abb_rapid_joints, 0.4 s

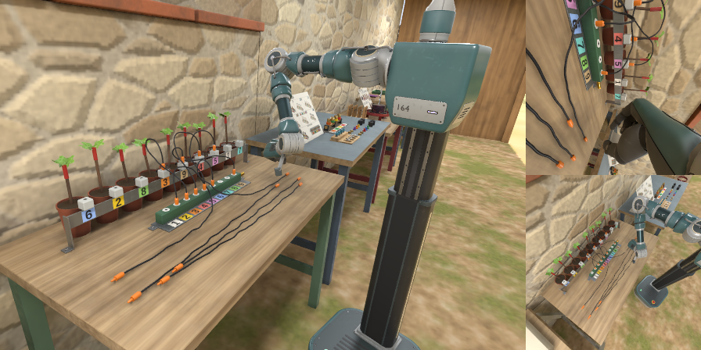R joints 58 90 -121 127 -140 107 -64, 77 -477 140, -76 -23 -60, 26 -96 3, 11, tips 15 29 124, 15 65 125, 6 43 74, -10 41 66, -22 39 60. Torso joints 824. Base. Camera 1011 305 558, -68 -63 -37, -69 72 6
MoveAbsJ [58.2,90.0,-121.2,126.7,-140.1,107.0,-64.5], vmax, fine, tool0;
g_MoveTo 10.6;
Set_thumb [14.9,28.6,124.2];
Set_index [15.0,64.9,124.9];
Set_middle [6.2,43.5,74.0];
Set_ring [-10.1,40.6,65.8];
Set_little [-21.6,39.2,59.9];
Set_torso [824.4];
Set_base [0.0,0.0,0.0];

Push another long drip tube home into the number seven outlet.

MoveAbsJ [58.3,89.7,-121.1,126.7,-139.8,107.3,-64.5], vmax, fine, tool0;
g_MoveTo 10.8;
Set_thumb [14.7,28.2,124.2];
Set_index [14.5,65.6,125.0];
Set_middle [5.7,43.6,73.3];
Set_ring [-10.2,40.6,65.9];
Set_little [-21.4,39.2,59.9];
Set_base [-42.8,-12.2,0.0];
